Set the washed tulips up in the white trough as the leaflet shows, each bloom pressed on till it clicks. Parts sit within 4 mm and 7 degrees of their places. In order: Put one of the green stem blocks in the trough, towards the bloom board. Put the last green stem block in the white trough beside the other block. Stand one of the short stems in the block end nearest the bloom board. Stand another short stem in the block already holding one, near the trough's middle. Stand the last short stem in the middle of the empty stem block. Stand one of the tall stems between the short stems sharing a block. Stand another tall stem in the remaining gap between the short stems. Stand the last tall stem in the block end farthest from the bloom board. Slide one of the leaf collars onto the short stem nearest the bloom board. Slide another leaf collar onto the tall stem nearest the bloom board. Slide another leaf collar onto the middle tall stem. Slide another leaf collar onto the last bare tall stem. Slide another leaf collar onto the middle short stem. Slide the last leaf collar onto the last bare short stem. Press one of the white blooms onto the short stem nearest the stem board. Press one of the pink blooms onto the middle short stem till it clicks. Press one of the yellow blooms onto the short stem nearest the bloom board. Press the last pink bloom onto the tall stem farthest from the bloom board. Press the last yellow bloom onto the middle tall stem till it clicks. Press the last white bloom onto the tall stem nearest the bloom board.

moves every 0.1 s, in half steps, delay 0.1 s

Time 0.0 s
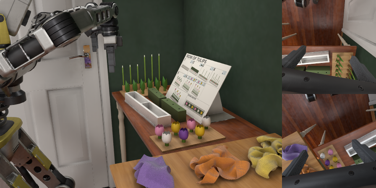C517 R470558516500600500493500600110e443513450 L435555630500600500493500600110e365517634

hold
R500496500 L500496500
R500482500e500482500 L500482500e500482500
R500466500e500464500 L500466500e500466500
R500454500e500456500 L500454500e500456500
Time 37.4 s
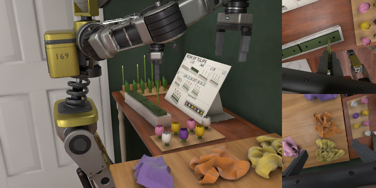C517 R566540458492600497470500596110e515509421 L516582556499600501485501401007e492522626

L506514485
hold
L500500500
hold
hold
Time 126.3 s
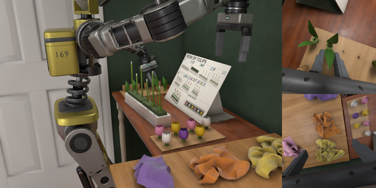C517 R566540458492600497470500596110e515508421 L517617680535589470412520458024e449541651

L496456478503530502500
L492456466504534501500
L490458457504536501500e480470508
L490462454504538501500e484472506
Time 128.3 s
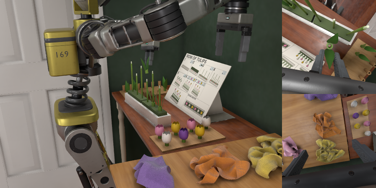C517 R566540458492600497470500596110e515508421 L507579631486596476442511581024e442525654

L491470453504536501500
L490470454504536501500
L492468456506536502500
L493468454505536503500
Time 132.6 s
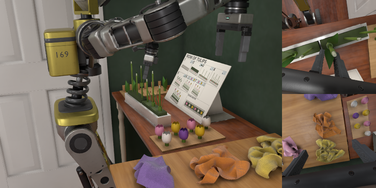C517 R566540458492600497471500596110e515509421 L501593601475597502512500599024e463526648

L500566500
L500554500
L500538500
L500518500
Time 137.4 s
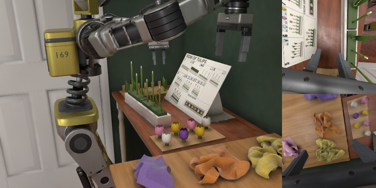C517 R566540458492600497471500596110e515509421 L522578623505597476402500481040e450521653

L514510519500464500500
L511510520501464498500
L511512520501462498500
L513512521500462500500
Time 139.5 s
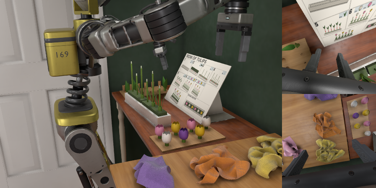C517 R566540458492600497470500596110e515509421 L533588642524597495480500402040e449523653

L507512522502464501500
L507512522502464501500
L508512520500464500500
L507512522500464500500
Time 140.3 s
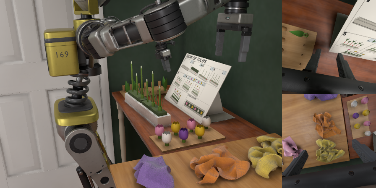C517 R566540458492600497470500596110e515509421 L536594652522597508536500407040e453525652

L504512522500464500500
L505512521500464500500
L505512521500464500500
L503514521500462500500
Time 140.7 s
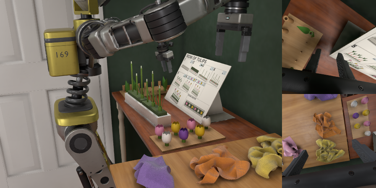C517 R566540458492600497471500596110e515509421 L537596657520597514561500421040e456526651

L503514521500462500500
L503512521502464501500e517498492
L503512521502464501500e523498491
L503512521500464500500
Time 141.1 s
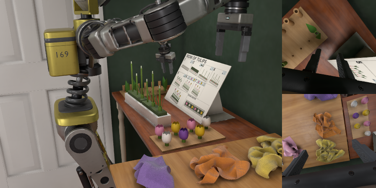C517 R566540459492600497470500596110e515508421 L537600661514597520581500441040e460527649

L501514520500464500500
L499514519500464500500
L499514519500464500500
L498514521500462500500
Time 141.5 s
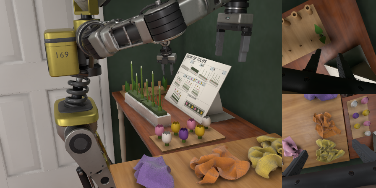C517 R566540458492600497471500596110e515509421 L538602666508597523594500466040e465528648

L499514519500462500500
L498514518500464500500
L495516518500464500500
L492516519500464500500
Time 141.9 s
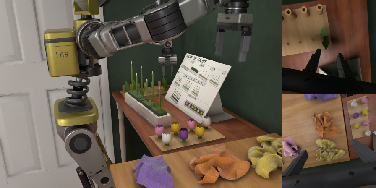C517 R566540458492600497470500596110e515509421 L537606670501597524600500494040e469531645

L494514515500464500500
L491514513502468501500
L492512509502476501500
L494508505500484500500
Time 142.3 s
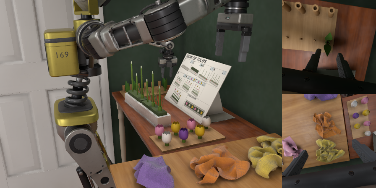C517 R566540458492600497470500596110e515509421 L536609674495597523598500521040e472533643

L496504502501492498500
hold
L500498500500500500500
hold
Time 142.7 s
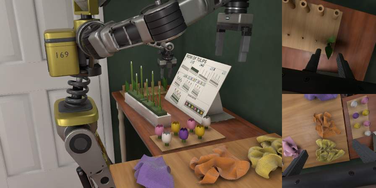C517 R566540458492600497470500596110e515509421 L535610674493597524596500529040e473534643

L502500501
hold
hold
hold
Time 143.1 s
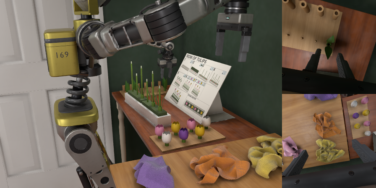C517 R566540458492600497470500596110e515509421 L535610675493597523596500529040e473534642

L501514498
L501528498
L500542500
L499548502
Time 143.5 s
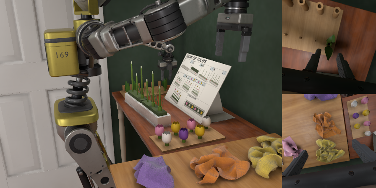C517 R566540458492600497470500596110e515509421 L535614674493597523596500529040e474536642

L500542500
L501530498
L499516497
L500504500
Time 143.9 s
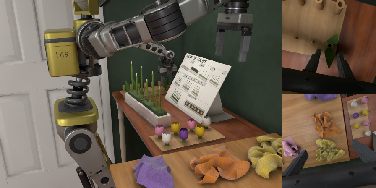C517 R566540458492600497470500596110e515509421 L535622674493597523596500529040e476541639

hold
hold
L500500500500500500460
hold
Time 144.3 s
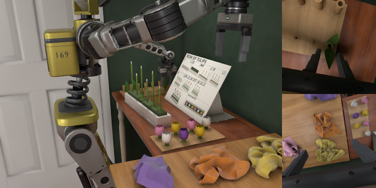C517 R566540458492600497470500596110e515509421 L535623674493597523596500529037e476541639

hold
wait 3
L500480500
L500460500500502500500
L498454499500510500500
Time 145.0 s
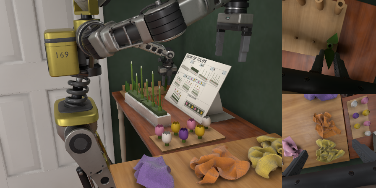C517 R566540459492600497471500596110e515509421 L535621674493597523596500529024e476540639

L495456497500520500500
L487456491500528500500
L480454486500534500500
L472456484499536502500
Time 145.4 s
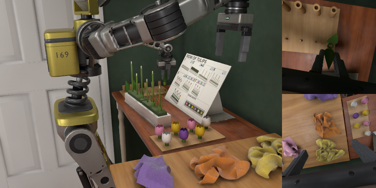C517 R566540458492600497471500596110e515509421 L534611673497597524599500515024e469533645

L467460480499538502500e443468527
L464464478500538500500
L464466478498536499500
L464468478497536501500
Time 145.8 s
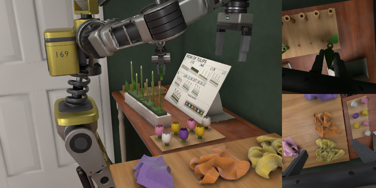C517 R566540459492600497470500596110e515508421 L527602669504597525599500486024e456527651

L465466476499536502500
L465466476500536500500
L463466477500536500500
L463468477500536500500
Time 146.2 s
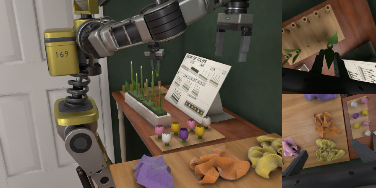C517 R566540458492600497471500596110e515508421 L519594664510597522591500459024e443524654

L464468475499536502500
L464468475499536502500
L464468475500536500500
L463468477500536500500
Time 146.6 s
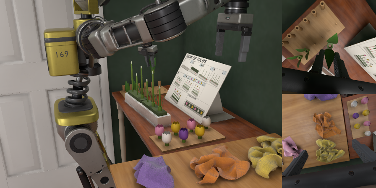C517 R566540458492600497471500596110e515508421 L511587658516597519576500435024e431524655

L463468477499536502500
L464466475499536502500
L462468474500536500500
L461468476500536500500
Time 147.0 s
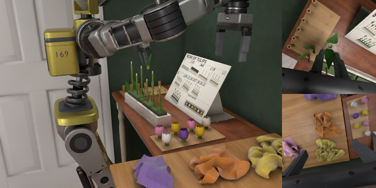C517 R566540458492600497471500596110e515508421 L502579653520597513555500417024e419525654

L461468476499536502500
L464466475500536500500
L464466475500536500500
L461468476499536502500e464516485
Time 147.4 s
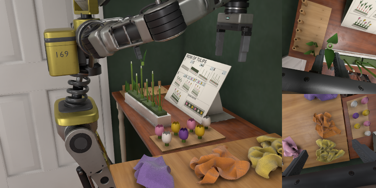C517 R566540458492600497471500596110e515508421 L494572647524597508530500405024e409526651

L461468476499538502500
L464468475500536500500
L467470477500532500500
L475478483499524502500
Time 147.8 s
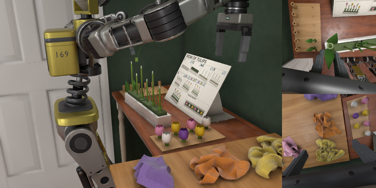C517 R566540458492600497471500596110e515509421 L485564642525597501502500400024e402529648

L482486490499516502500
L492492494500508500500
hold
L500500500
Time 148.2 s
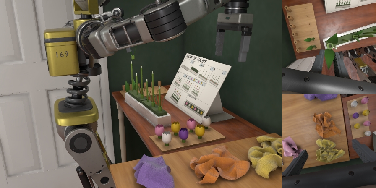C517 R566540458492600497470500596110e515508421 L481561639524597497489500401024e399530647

hold
hold
L495502487
L489504473
L489508473
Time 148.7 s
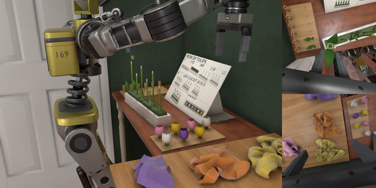C517 R566540459492600497470500596110e515508421 L480561637524597497489500401024e399530647

L492512480
L495508489
hold
hold
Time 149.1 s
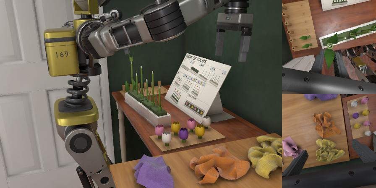C517 R566540458492600497470500596110e515508421 L479563634524597497489500401024e397531646

L502502501
L502506501
L500510500
L500510500
L500510500
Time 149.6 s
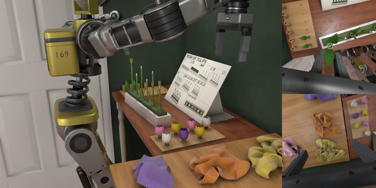C517 R566540458492600497470500596110e515508421 L479564634524597497489500401024e397531645

L500512500
L500512500
L500510500
L500510500
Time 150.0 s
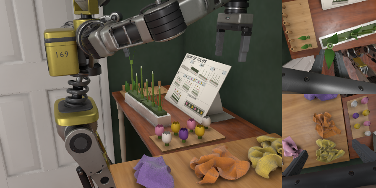C517 R566540458492600497470500596110e515508421 L479567634524597497489500401024e396531645

L500508500
hold
hold
L500516500e497508498
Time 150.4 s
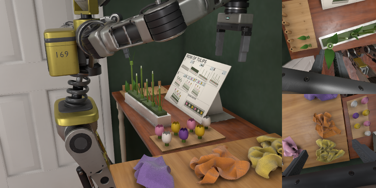C517 R566540458492600497470500596110e515508421 L479568634524597497489500401024e396531645

L500534500
L500552500
L500564500500502500500
L500570500
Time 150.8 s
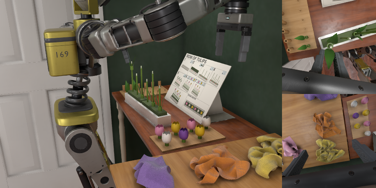C517 R566540458492600497470500596110e515508421 L479577634524597497489500401024e395532644

L500570500
L500570500e504502501
L500570500
L500568500
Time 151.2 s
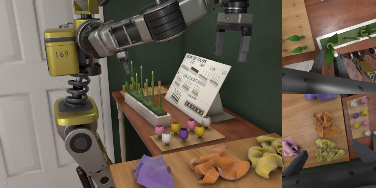C517 R566540458492600497470500596110e515508421 L479593634524597497488500401024e395531644

L498566499
L500554500
L500538500
L500518500
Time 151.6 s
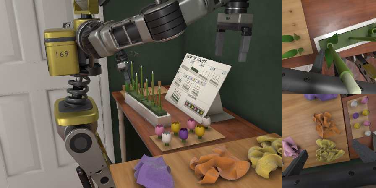C517 R566540458492600497470500596110e515508420 L479606634524597497488500401024e398529646

L499504502500500500510
hold
hold
hold
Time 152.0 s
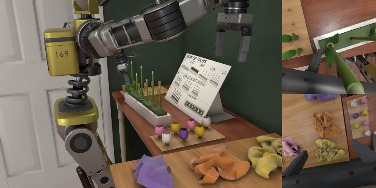C517 R566540458492600497471500596110e515508420 L479607634524597497488500401034e399529646

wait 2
L500482500
L500460500
L500440500e479510488
L501424498e479512488
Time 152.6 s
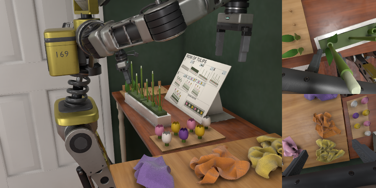C517 R566540458492600497471500596110e515508421 L479603634524597497488500401034e397529646

L502418501e488510492
L502416501
L500416500
L500420500
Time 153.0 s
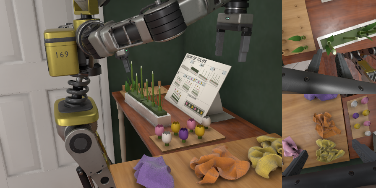C517 R566540458492600497471500596110e515509421 L479585634524597497488500401034e394532644

L500432500498502499500
L501448503498508499500
L498482513498514499500
L498514525498518499506e492510494
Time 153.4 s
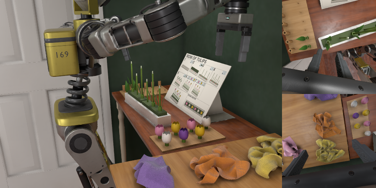C517 R566540458492600497471500596110e515509421 L479570634525597496485500401034e395531644

L495536533497526498500
L493548539496532495500
L492554540497534493500
L492556540499534494500
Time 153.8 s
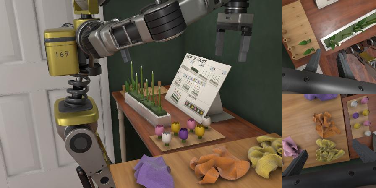C517 R566540459492600497470500596110e515508421 L478577641526596489467498406040e392533642

L492556540498534496500
L493554539496536495500e508502506
L493554539497536493500e512502508
L492554540499534494500e521500512
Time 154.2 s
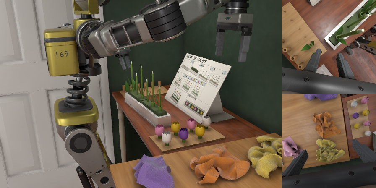C517 R566540458492600497471500596110e515508421 L476589650525595479443497418040e393533643

L490554539498534496500
L493554539496534495500
L491554538496534495500
L492548533499532494500
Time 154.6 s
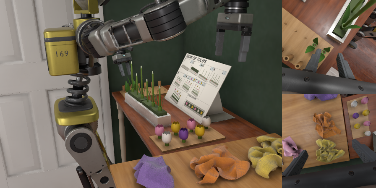C517 R566540458492600497470500596110e514508420 L474601658522593470423498436040e398532646

L493536524501524496500
L496524517499516497500
L497512508
L499504502
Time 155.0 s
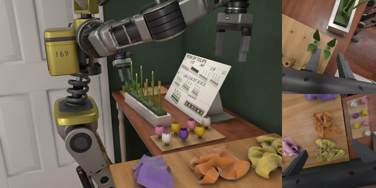C517 R566540458492600497470500596110e514508420 L473610664519592465413500451040e406530649

hold
hold
hold
L500512500
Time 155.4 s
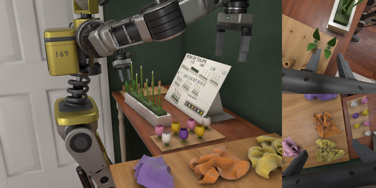C517 R566540458492600497471500596110e514508420 L472610664519592465412500452040e406530650

L500528500
L503542499
L500548500
L500542500
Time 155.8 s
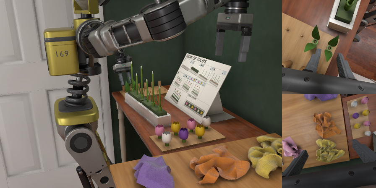C517 R566540458492600497471500596110e514508420 L473617664519592465412500452040e409529651

L500530500
L498516499
hold
L500500500
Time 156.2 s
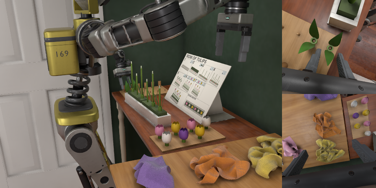C517 R566540458492600497470500596110e514508420 L472623664519592465412500452040e414528652

L500500500502500501460
hold
hold
hold
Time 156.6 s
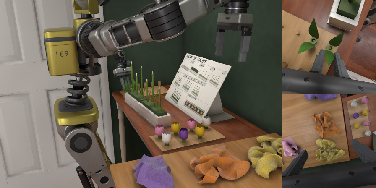C517 R566540458492600497470500596110e514508420 L472623664518592466412500452023e414528652

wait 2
L502480501
L502458501498502499500
L501442498498512499500
L501432496500526500500
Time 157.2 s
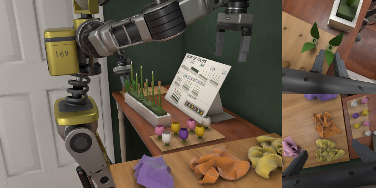C517 R566540459492600497470500596110e514508420 L473618664519592466412500452023e411528651

L503424495500532500500
L507424493499536502500
L515426489499536502500
L520428485500536500500
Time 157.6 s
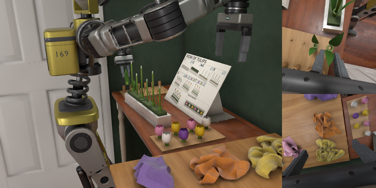C517 R566540458492600497470500596110e514508420 L473602663511592462404500473023e408528650

L526430479500538500500
L530434474500538500500
L531440468500536500500
L533444462500536500500
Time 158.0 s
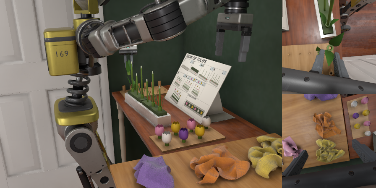C517 R566540458492600497471500596110e514508420 L479587659500592461400500502023e413526652

L537448457499536502500
L539454454499536502500
L539460449500536500500
L537466446498536499500
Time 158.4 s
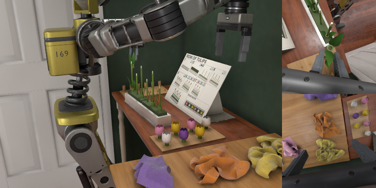C517 R566540458492600497470500596110e514508420 L487575650488592463404500529023e423522654

L537472443498536499500
L537476438500536500500
L536480437500536500500
L534484436500534500500
